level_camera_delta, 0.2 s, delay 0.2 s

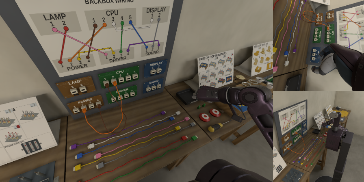R 295 392 363, 14 80 58, -96 -4 29, 17, tips 13 18 104, 13 60 105, 5 36 63, -8 34 55, -18 32 50. Base. Head -23 43. Camera 1526, 0 68 73, 100 0 0

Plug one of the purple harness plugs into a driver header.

R470548539495528503501t500500500i500500500m500500500r500500500l500500499 B500500500
